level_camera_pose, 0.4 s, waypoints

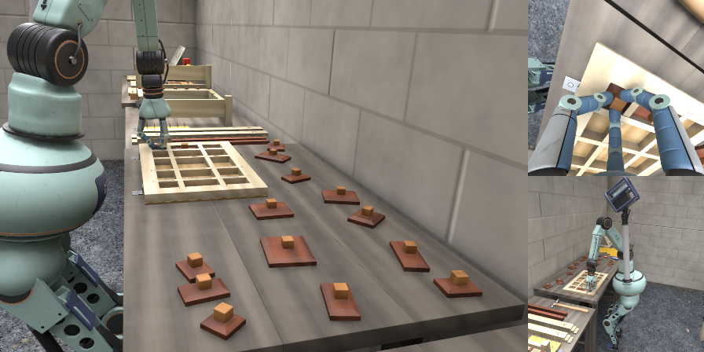R -311 355 1322, 5 100 3, 96 -5 26, 14, tips 0 -13 143, 15 6 144, -15 6 144. Base. Camera 388, 1 32 95, 100 -4 0
R422589581505600503596495526014t500500500i500500500m500500500 B500500500

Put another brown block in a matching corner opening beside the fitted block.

R422589581505600503596495526019t500498500i502501500m499501500
